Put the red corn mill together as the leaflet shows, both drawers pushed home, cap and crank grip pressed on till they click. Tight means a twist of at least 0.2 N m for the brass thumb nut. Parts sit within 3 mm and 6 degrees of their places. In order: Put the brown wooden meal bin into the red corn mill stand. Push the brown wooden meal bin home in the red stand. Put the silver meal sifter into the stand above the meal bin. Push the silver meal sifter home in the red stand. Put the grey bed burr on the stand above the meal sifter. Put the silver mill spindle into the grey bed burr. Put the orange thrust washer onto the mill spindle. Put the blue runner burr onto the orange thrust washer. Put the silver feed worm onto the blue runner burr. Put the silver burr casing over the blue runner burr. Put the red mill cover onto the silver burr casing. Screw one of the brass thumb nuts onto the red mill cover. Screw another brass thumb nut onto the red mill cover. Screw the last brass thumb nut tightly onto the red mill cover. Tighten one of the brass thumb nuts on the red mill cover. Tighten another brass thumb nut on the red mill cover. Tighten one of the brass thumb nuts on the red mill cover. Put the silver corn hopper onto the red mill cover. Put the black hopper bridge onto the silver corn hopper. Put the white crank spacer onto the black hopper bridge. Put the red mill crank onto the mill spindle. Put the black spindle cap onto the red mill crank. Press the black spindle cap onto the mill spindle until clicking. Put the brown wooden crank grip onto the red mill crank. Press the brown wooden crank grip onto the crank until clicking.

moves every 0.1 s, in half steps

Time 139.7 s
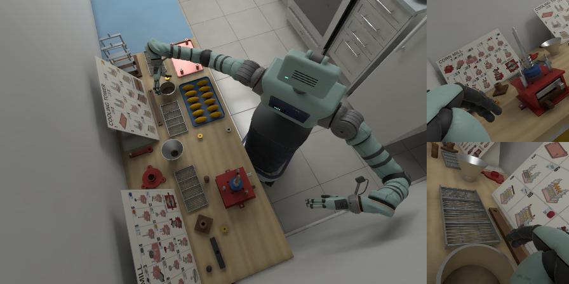C567 R424748441537591483459500409081t513474594i517604595m504605596e484729473 L594716280468591527593524529063t512498605i518423606m503423605e683724301

R515534490
R515528494t500501500i500497502m500498501
R510516497t500499499i501500500m500499500
Rt500500499i500498501m500499500
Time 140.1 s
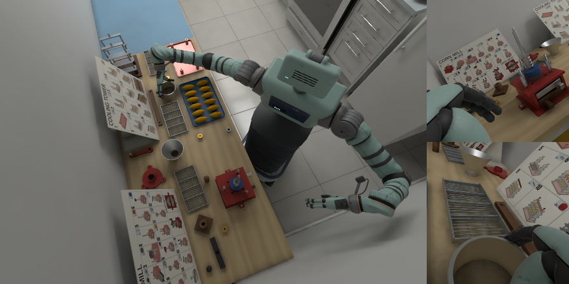C567 R427753439537591483458500409081t513474594i518602596m504603596e487734473 L594716280468591527593524529063t512498605i518423606m503423605e683724301

Rt500503502i500497502m500498501
Rt500503502
Rt500503502
Rt500503502i500498501m500499501
Rt500497499i500498502m500499502
Rt500497498i500496503m500497503
Ri500501500m500496504
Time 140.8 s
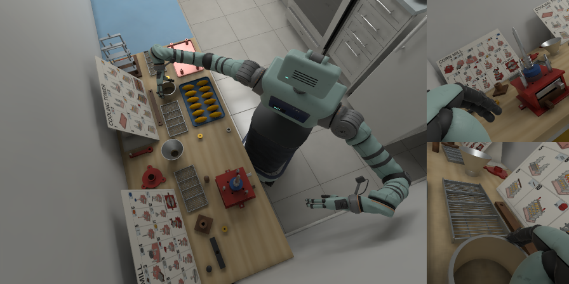C567 R427753439537591483458500409081t513475595i517599599m504600599e487734473 L594716280468591527593524529063t512498605i518423606m503423605e683724301

Rm500495503
Rm500494503
Rt500499499m500494503
Rm500495503
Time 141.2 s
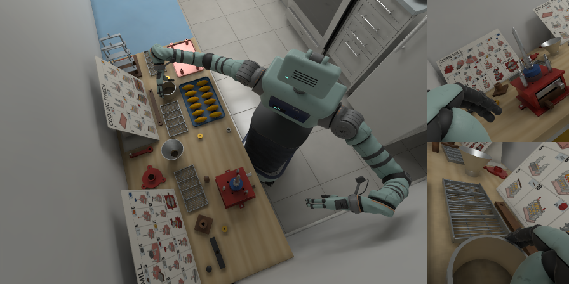C567 R427753439537591483458500409081t513473593i517600598m504594603e487734473 L594716280468591527593524529063t512498605i518423606m503423605e683724301

Rm500495502
Rt500502501i500494502m500499500
Rt500509505i500489504m500496500
Rt500516508i500485505m500493500
Rt500516508i500486505m500491501
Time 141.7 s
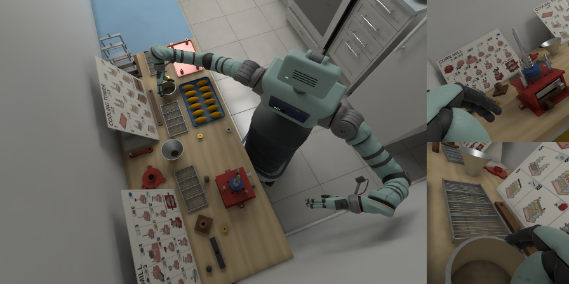C567 R427753439537591483458500409081t513479597i518592601m504590604e487734473 L594716280468591527593524529063t512498605i518423606m503423605e683724301

Rt500513506i500486505m500489502
Rt500515505i499486505m500488502
Rt500516505i499485505m500488501
hold
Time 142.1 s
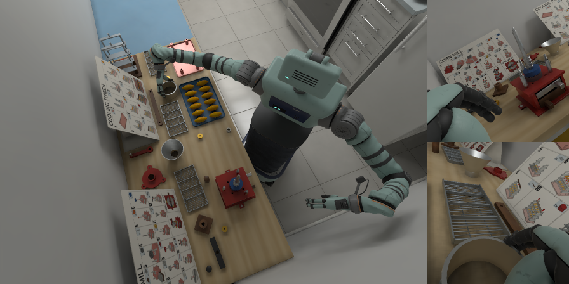C567 R427753439537591483458500409081t514484600i518593603m504588605e487734473 L594716280468591527593524529063t512498605i518423606m503423605e683724301

Rt498513503i499480505m500487501
R500494500
R500486500t498512503i499481505
R498476498
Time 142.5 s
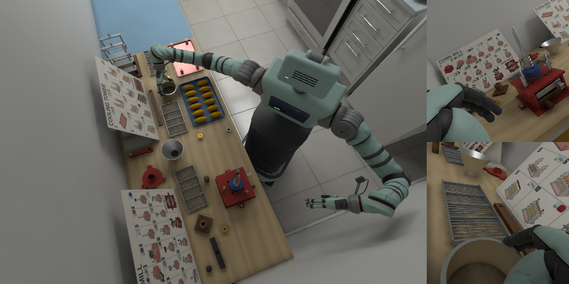C567 R426752439537591483458500409081t514484600i518592603m503587606e487733473 L594716280468591527593524529063t512498605i518423606m503423605e683724301

R497466494500498500500
R484460484500496500500t497511503i499482505e472476483
R471454471500494500500
R463446452500490500500
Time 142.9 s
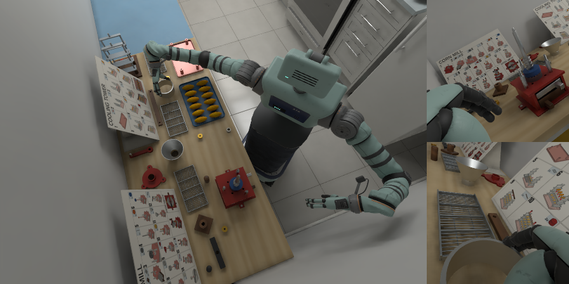C567 R422744435538591484461500408081t513483600i518593603m503587606e481728470 L594716280468591527593524529063t512498605i518423606m503423605e683724301

R467438438500490502500t498511503i499480505
R494436429500490502500
R527440422500488502500
R549446423500488500500
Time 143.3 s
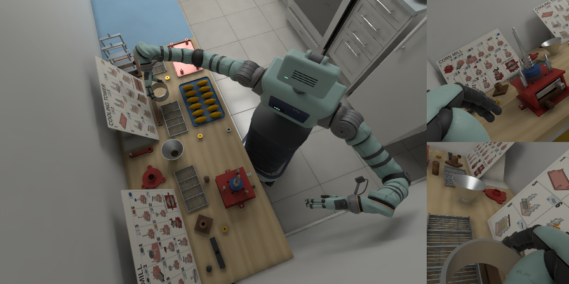C567 R420732420539591488469500405081t513483600i518592603m503587606e474719465 L593716280468591527593524529063t512498605i518423606m503423605e683724301

R559452422498488500500e496498496
R561454422498488500500e495500491
R561454422498490500500
R561454420498490500500
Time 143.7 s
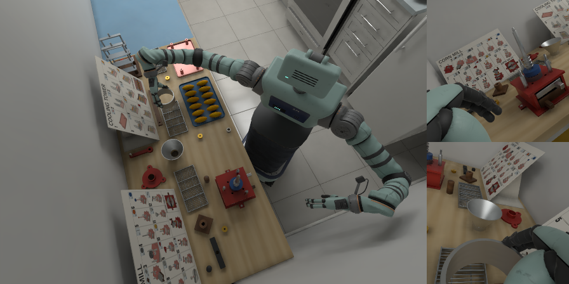C567 R433722403539592492478501403081t513483600i518592603m503587606e473717464 L594716280468591527593524529063t512498605i518423606m503423605e683724301

R563454422498488500500
R563456422498488498500t498511503i498482505m501487501
R563454422498490498500
R561454422498490500500i498480505e478468465
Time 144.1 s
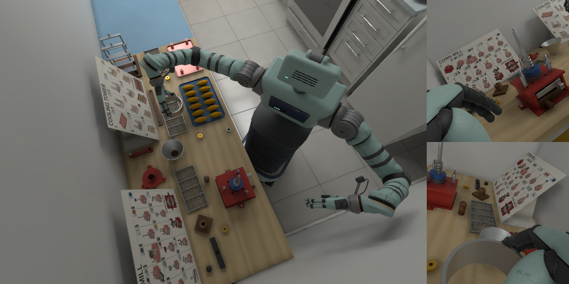C567 R446713385540591495486501401081t513483600i518593603m503587606e469710460 L594716280468591527593524529063t512498605i518423606m503423605e683724301

R561456422498488500500i499480505e480462466
R561456422498488500500e482448464
R563454422498490500500
R561454424498490500500
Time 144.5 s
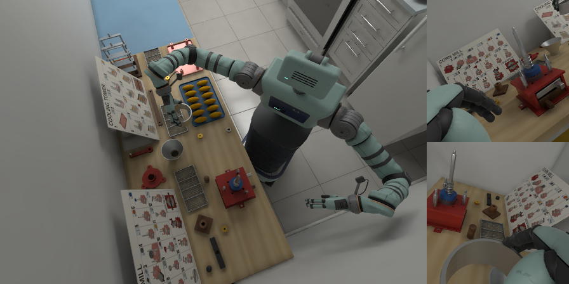C567 R459704368540592499495501400081t513483600i517591603m503587606e465698452 L594716280468591527593524529063t512498605i518423606m503423605e683724301

R556458430496490500500e487444452
R556458432496490498500e474494429
R561456426498490498500e466518404
R561456420498488500500
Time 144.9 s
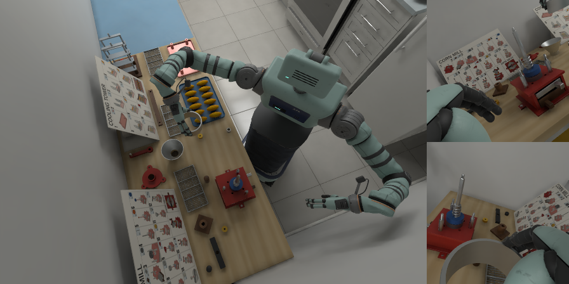C567 R471695352541591502502501400081t513483600i517591603m503587606e461692437 L594716280468591527593524529063t512498605i518423606m503423605e683724301

R563454418498488502500
R565452419498488502500t499511503i499481505
R567452421498488500500
R565454423498488500500
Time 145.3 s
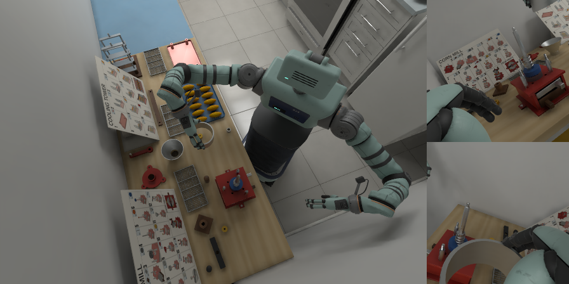C567 R484686334540591506512501401081t513483600i518593603m503586606e459691413 L594716280468591527593524529063t512498605i518423606m503423605e683723301

R563456422498488500500
R563456422498488500500
R565454421498490500500
R565456423498490500500
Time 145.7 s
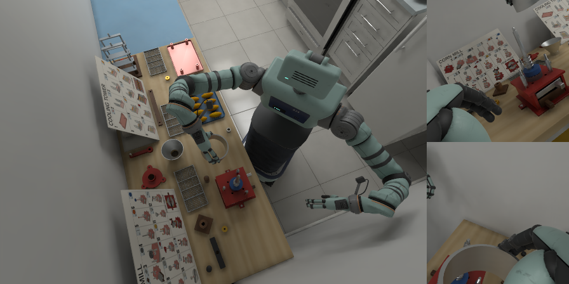C567 R497677317540591509520501402081t513483600i517589604m503586606e465684391 L594716280468591527593524529063t512498605i518423606m503423605e683724301

R565458425498488500500
R564482433498488500500
R564510445496488500500
R558540466498488500500
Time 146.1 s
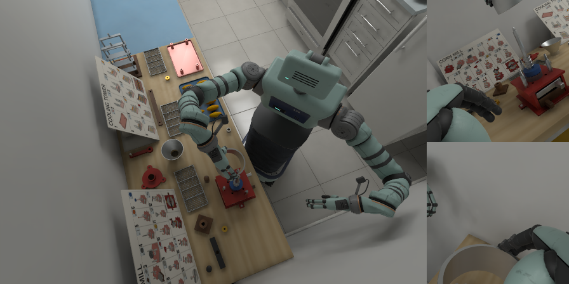C567 R511673302539591512529501404081t513483600i517589604m503586606e475680374 L594716280468591527593524529063t512498605i518423606m503423605e683724301

R548562485498488500500
R533560496498492500500
R520548500498496500500e499546490
R512550503
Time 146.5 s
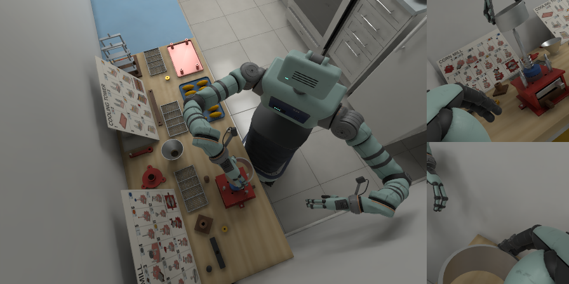C567 R518686299538592514534500406081t513483600i517589604m503586606e475689372 L594716280468591527593524529063t512498605i518423606m503423605e683723301

R506558503500498500500
R502566502
R500570502
R498572504
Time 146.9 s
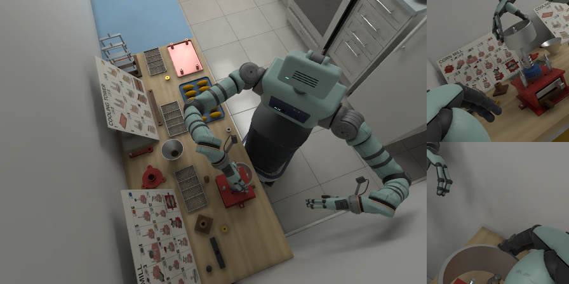C567 R519702299538592514535500406081t513483600i517589604m503586606e473700373 L594716280468591527593524529063t512498605i518423606m503423605e683724301

R498570504
R500556504
R500540504
R500522502
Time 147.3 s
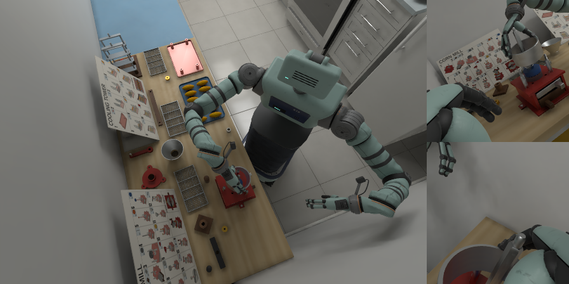C567 R519715299538591514535500406081t513483600i517589604m503586606e472709376 L594716280468591527593524529063t512498605i518423606m503423605e683724301

hold
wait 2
R500496504
hold
R497496506
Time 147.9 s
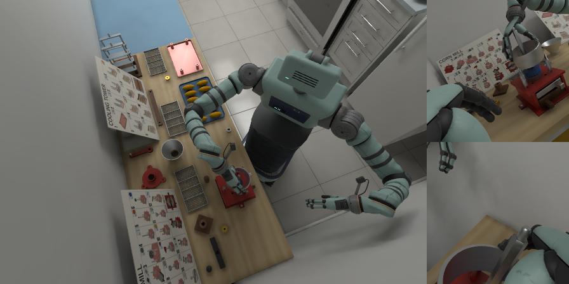C567 R519716299538592514535500406081t513483600i517589604m503586606e472710376 L594716280468591527593524529063t512498605i518423606m503423605e683724301

hold
hold
hold
R496494502497500492500
R492492499494500483500
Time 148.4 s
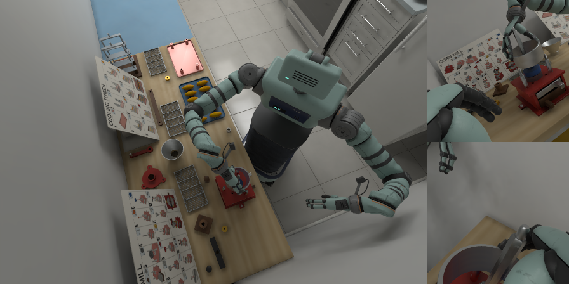C567 R518716299540591514535499406081t513483600i517589604m503586606e471711377 L594716280468591527593524529063t512498605i518423606m503423605e683724301

R492490497494500481500
R494492497494500483500
R496496500495500487500
R498502502497500492500
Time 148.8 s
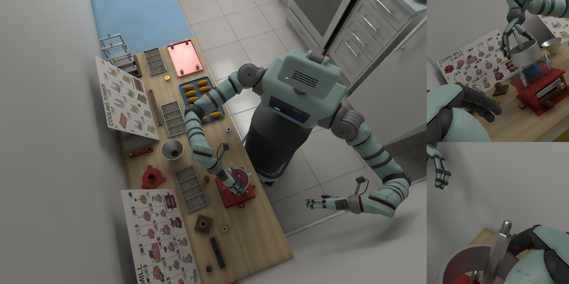C567 R517715298551586510535491407081t513483600i517589604m503586606e471715378 L594716280468591527593524529063t512498605i518423606m503423605e683724301

R500510502497500494500
R500520502
R500522504
R500518504
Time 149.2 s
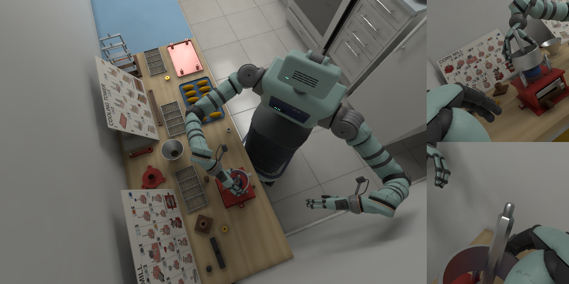C567 R517719298553584509534488407081t513483600i517589604m503586606e472719379 L594716280468591527593524529063t512498605i518423606m503423605e683724301

R500514504
R500508502
R500504502
hold
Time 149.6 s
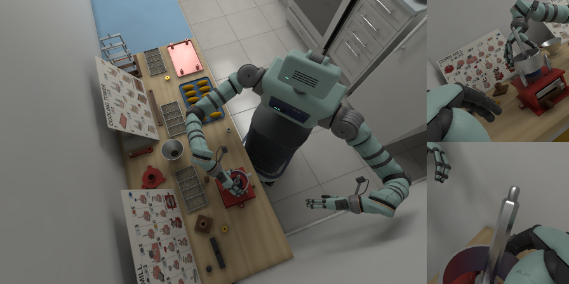C567 R517722298553584509534488407081t513483600i517589604m503586606e472721379 L594716280468591527593524529063t512498605i518423606m503423605e683724301

R500496504
hold
R500498504
R500510502
R500522502
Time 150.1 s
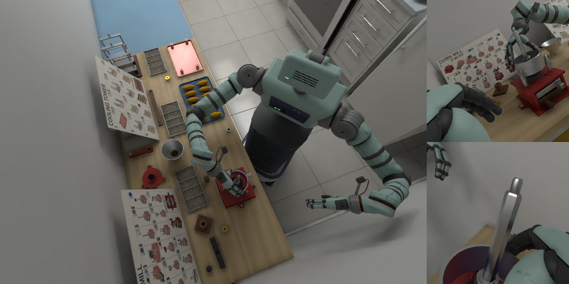C567 R517725298553584509534488407081t513483600i517589604m503586606e472722380 L594716280468591527593524529063t512498605i518423606m503423605e683724301

R500528504
R500528504
R500526502
R500522504e508522499
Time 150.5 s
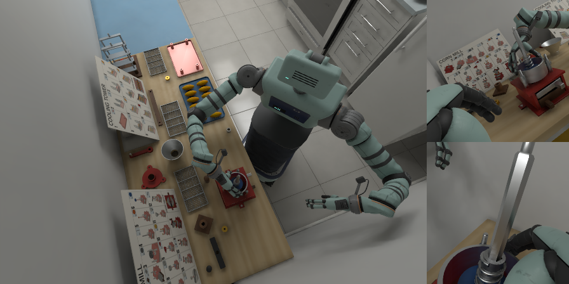C567 R517731298553584509534488407081t513483600i517589604m503586606e473726381 L594716280468591527593524529063t512498605i518423606m503423605e683724301

R500512504
hold
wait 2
Rt499506502i499492502m501494500
Rt501500500i500501500m500500501
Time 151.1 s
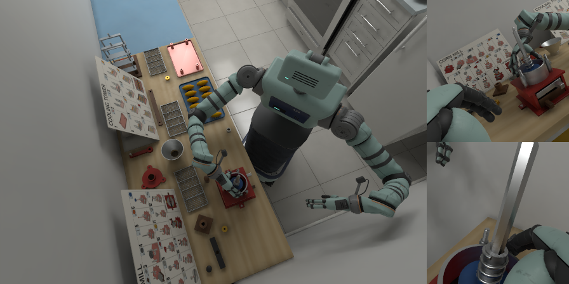C567 R517733298553584509534489407081t513483600i517589604m503586606e473728381 L594716280468591527593524529063t512498605i518423606m503423605e683724301

Rt500499500m500501500
R500494502t500498499i500501500m500501500
R498476502t499498498i500501499m500501498
R496458502t499498498i500502499m500502498
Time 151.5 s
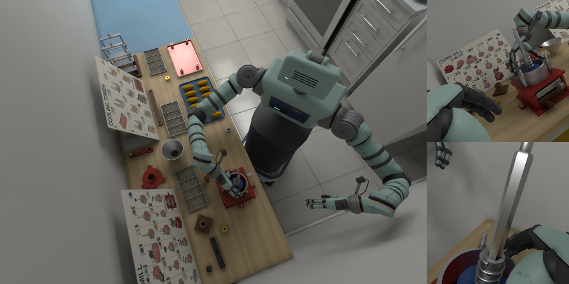C567 R517729298553584509534488407081t513480599i517590603m503588606e473727381 L594716280468591527593524529063t512498605i518423606m503423605e683724301

R494454501t498495496i500509494m500511493
R492458501t500498499m500510495
R492468503500502500500t501500500i500506496m500508496
R492478503t501502501
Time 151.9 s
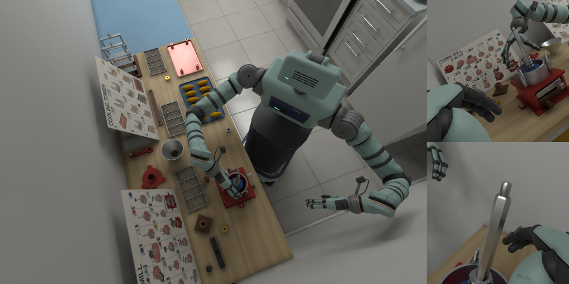C567 R515722297553584509533489406081t513478597i518599598m503598600e472721379 L594716280468591527593524529063t512498605i518423606m503423605e683724301

R487488505500504500500
R481494506502506500500m500501499
R467498510502512502500
R452504515502518502500
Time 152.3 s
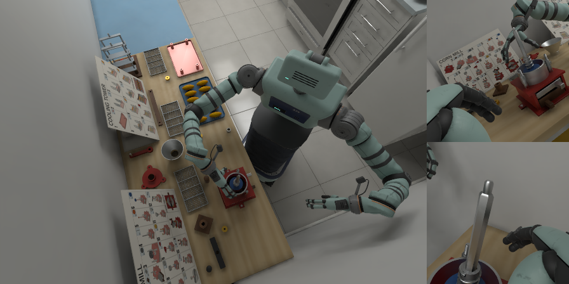C567 R509721298553585506527490404081t513480598i518599598m503599599e470720382 L594716280468591527593524529063t512498605i518423606m503423605e683724301

R433508521502524502500
R419510523504530502500
R411510524504532502500
R409512524504534502500
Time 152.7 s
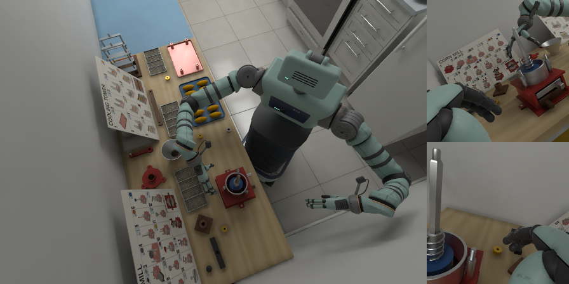C567 R491724303552585496504493400081t513480598i518599598m503600599e465720393 L594716280468591527593524529063t512498605i518423606m503423605e683724301

R411512524504534504500
R411510524504534504500e490500539
R411512524504534502500
R413512525504532502500
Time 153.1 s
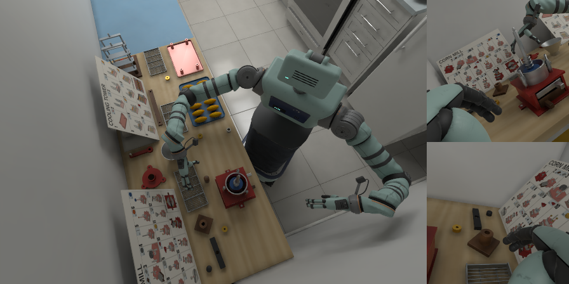C567 R471728307548587485478496402081t513480598i518599598m503600599e462719403 L594716280468591527593524529063t512498605i518423606m503423605e683724301

R411512524506532505500
R411510522506534505500
R413512523504534504500
R413512523504534504500
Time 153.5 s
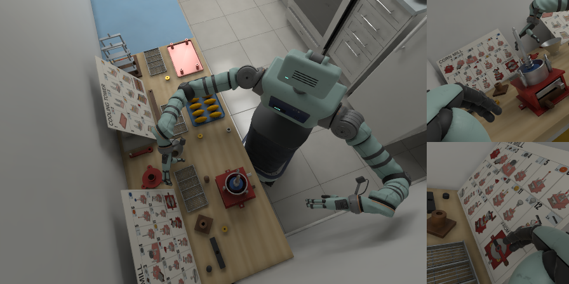C567 R451731311541588477454498411081t513480598i518599598m503600599e460717410 L594716280468591527593524529063t512498605i518423606m503423605e683724301

R411510522504534504500
R411510522504534504500
R413512525504534502500
R415512523504534502500
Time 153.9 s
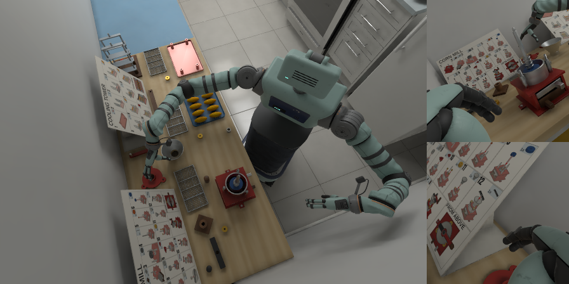C567 R430734316533590470433500426081t513479598i518599598m503600599e459716412 L594716280468591527593524529063t512498605i518423606m503423605e683724301

R423518520504532504500
R438526515504528504500
R461530510504522502500
R479528506504516502500
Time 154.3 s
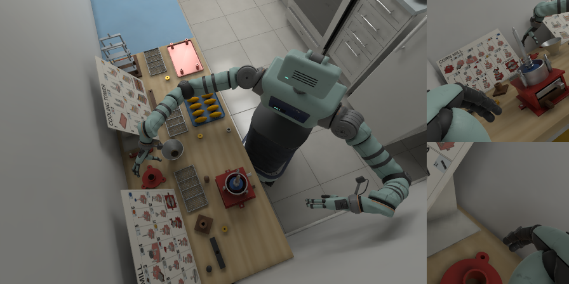C567 R418741318525591467420500440081t513479598i518599598m503600599e460716412 L594716280468591527593524529063t512498605i518423606m503423605e683724301

R492516503502510502500
hold
hold
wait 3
R504496500
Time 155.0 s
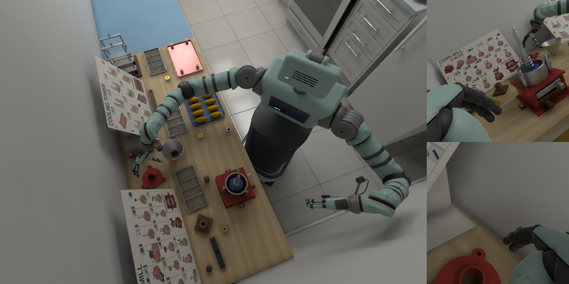C567 R417742318523591467418500442081t513479598i518599598m503600599e460717412 L594716280468591527593524529063t512498605i518423606m503423605e683724301

hold
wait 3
Rt500502501i500497502m500499501
Rt501505503i500494504m500495503
Rt500509505i500491505m500492505
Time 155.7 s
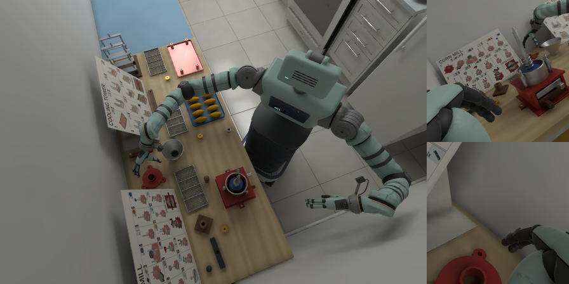C567 R417742318523591467418500442081t514482599i518595601m503597601e460717412 L594716280468591527593524529063t512498605i518423606m503423605e683724301

Rt501509505i500492504m500492505
Rt499506503
Ri500498501
hold
Rm500499500
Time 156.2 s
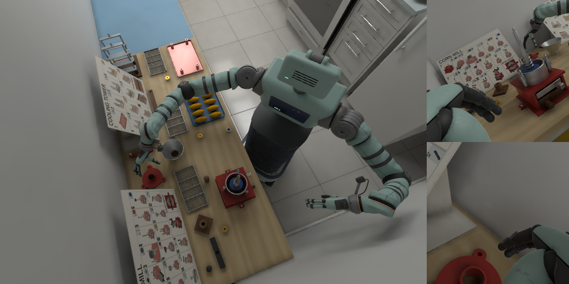C567 R417742318523591467418500442081t513489603i517589604m503590605e460717412 L594716280468591527593524529063t512498605i518423606m503423605e683724301

R498504496t500505501i500489501m500494500
R493516487t500511501i500484501m500488500
R492526483498500500500t500513501i500486501m500487500
R494528483t500512500i500494500m500488500
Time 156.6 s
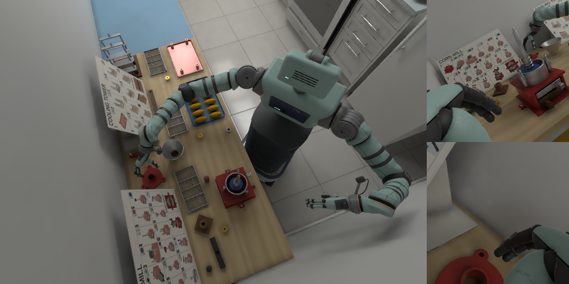C567 R416746316524591467418500442066t513499605i517575605m503580605e461719408 L594716280468591527593524529063t512498605i518423606m503423605e683724301

R498530486t500504500i500497500m500499500
R501528488t500511500i500491500m500496500
R507526489t500502500i500498500m500499500
R509524491t500510500i500495500m500495500
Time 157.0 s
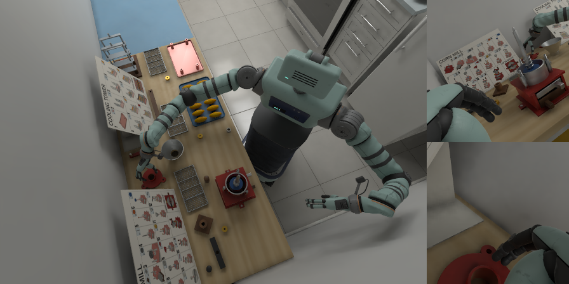C567 R416753312524591466418500442050t513509605i517568605m503574605e462722405 L594716280468591527593524529063t512498605i518423606m503423605e683724301

R507516495t500497500i500504500m500498500
hold
R502500502
hold
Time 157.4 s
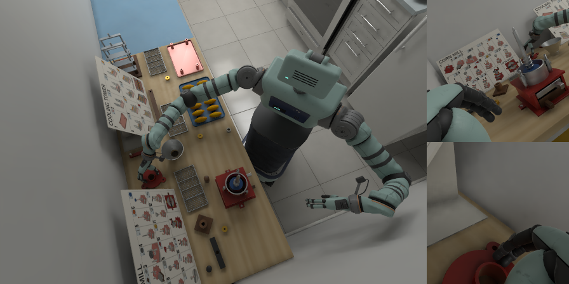C567 R416755311523591466418500442053t513506605i517572605m503573605e462723404 L594716280468591527593524529063t512498605i518423606m503423605e683724301

hold
Rt500504500i500495500m500495501
hold
Rt500504500i500495500m500495500
Rt500504500i500495500m500495500
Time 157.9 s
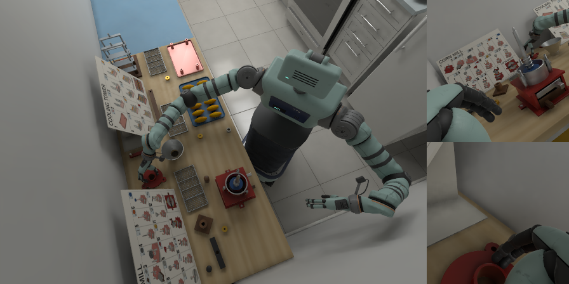C567 R416755311523591466418499442046t513510605i517567605m504569605e462723404 L594716280468591527593524529063t512498605i518423606m503423605e683724301

Rt500504500i500495500m500495500
Rt500504500i500495500m500495500
Rt500499500i500495500m499495500
Ri500495500m499495500
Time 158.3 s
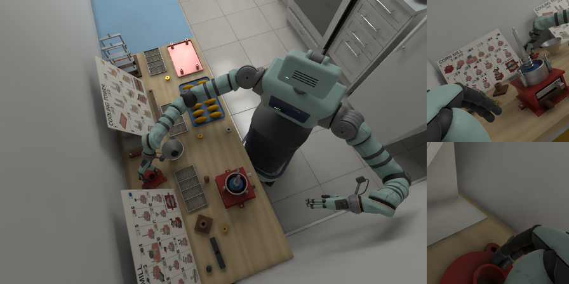C567 R417755311523591466418499442039t513511605i517561605m504565605e462723404 L594716280468591527593524529063t512498605i518423606m503423605e683724301

Ri500495500m500495500
Ri500495500m500495500
Ri500495500m500495500
R502498502i500499500m500496500
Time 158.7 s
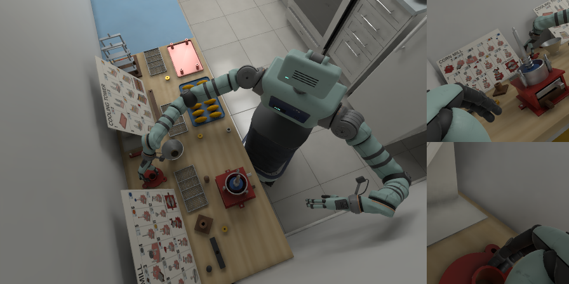C567 R416755311523591466418500442036t513509605i517556606m504559605e462723404 L594716280468591527593524529063t512498605i518423606m503423605e683724301

Rm500496501
Rm500496501
Rm500496500
Rm500494500
Rt500508499i500496499m500498499
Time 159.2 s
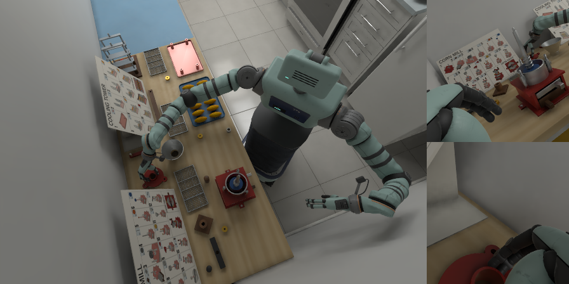C567 R417755311523591466418500442035t513508605i517556605m504555606e462723404 L594716280468591527593524529063t512498605i518423606m503423605e683724301

Rt501518497i500490497m500496498
Rt501528494i500485495m500494497
Rt501529494i500485495m500492497
Ri499483495m500490497
